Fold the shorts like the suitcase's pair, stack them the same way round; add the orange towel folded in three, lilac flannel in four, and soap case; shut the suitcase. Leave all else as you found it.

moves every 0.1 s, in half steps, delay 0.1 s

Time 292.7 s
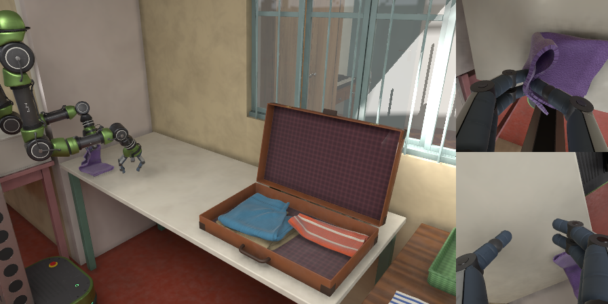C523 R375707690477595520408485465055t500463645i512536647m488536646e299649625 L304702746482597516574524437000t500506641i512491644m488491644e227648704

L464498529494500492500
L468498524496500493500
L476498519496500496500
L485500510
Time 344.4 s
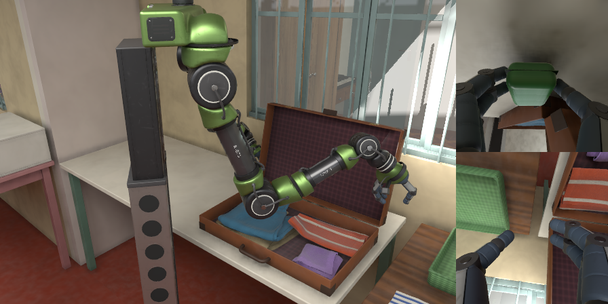C523 R633657519530592526415514550049t500467646i512532646m488532647e523643501 L530719694495586450597493478057t500536645i512462646m488463646e490634653

L471488516508498497500
L450478523514496495500
L436470524521494493500
L427460513526496494500
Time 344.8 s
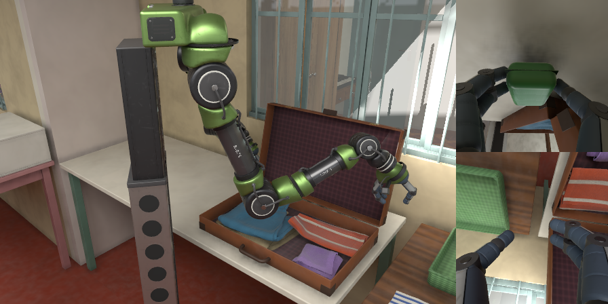C523 R633657519530592526415514550049t500467646i512532646m488532647e523643501 L521715699499591459598492479057t500536645i512462646m488463646e485637648

L428454497530498496500
L436448471528502498500
L447448452526506502500
L460454435520508503500
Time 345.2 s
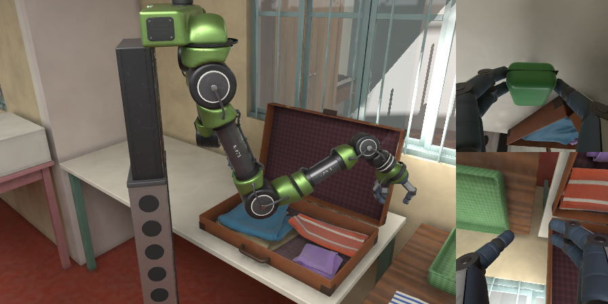C523 R633657519530592526415514550049t500467646i512532646m488532647e523643501 L510707694500597476597495477057t500536645i512462646m488463646e478645630

L473462426516508505500
L488470419510508505500
L498474416506508506500
L504478412501508508500
